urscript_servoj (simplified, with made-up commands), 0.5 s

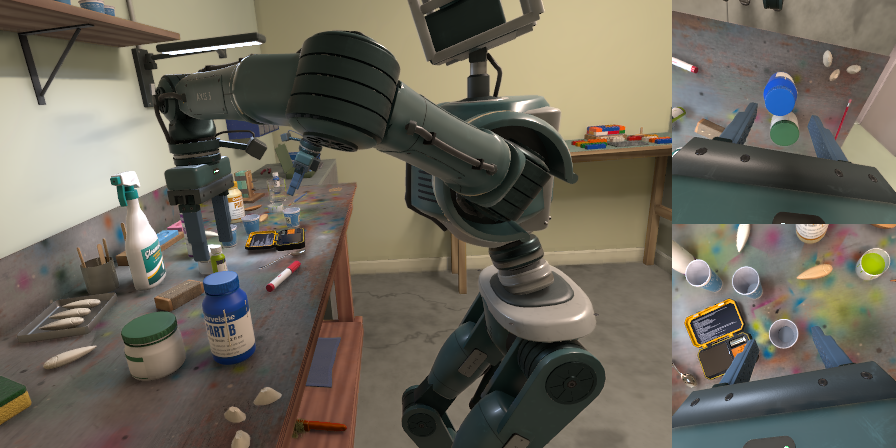R joints 75 86 -66 105 81 -73 21, 477 -463 123, 48 -2 -88, -2 -100 1, 75. L joints -54 136 66 94 115 -91 -140, 469 233 196, 0 1 -100, 9 100 1, 72. Torso joints 381. Base. Camera 221 816 392, 10 -95 -29, -99 -8 -10
right: servoj([1.3160, 1.4980, -1.1447, 1.8312, 1.4193, -1.2762, 0.3606])
right: rq_move(82)
left: servoj([-0.9356, 2.3769, 1.1541, 1.6444, 2.0098, -1.5965, -2.4446])
left: rq_move(89)
set_torso([0.381])
set_base([0.000, 0.000, 0.0000])

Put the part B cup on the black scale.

right: servoj([1.2085, 1.4699, -1.2080, 1.8138, 1.3460, -1.1230, 0.3966])
right: rq_move(101)
set_base([0.000, 0.000, -0.0001])
